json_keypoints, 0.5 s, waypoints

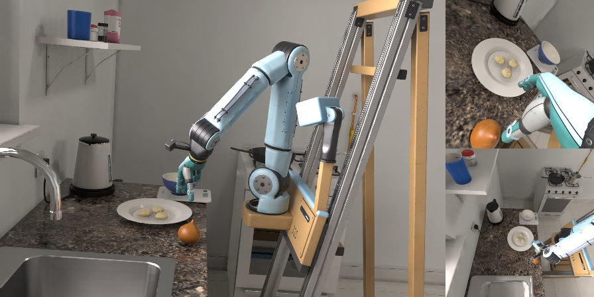R 509 44 144, -3 8 -100, 34 -94 -8, 93, tips 15 -7 124, 24 101 125, 6 101 125, -10 40 66, -22 39 59. Camera 487 1487 600, -6 -98 -20, -99 4 9
{"arm": {"points": [512.7, 34.0, 263.2, 490.0, 96.6, 148.4, 528.2, -9.6, 138.9], "thumb": [14.9, -7.4, 124.4], "index": [23.5, 100.8, 125.2], "middle": [6.4, 100.9, 125.2], "ring": [-9.8, 40.1, 65.9], "little": [-21.5, 38.9, 59.4]}}

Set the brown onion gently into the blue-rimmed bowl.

{"arm": {"points": [490.4, 101.8, 248.0, 469.9, 158.7, 130.0, 508.4, 52.3, 126.2], "thumb": [14.8, -7.4, 123.9], "index": [23.7, 101.3, 125.1], "middle": [6.4, 100.7, 125.2], "little": [-21.2, 38.6, 60.1]}}
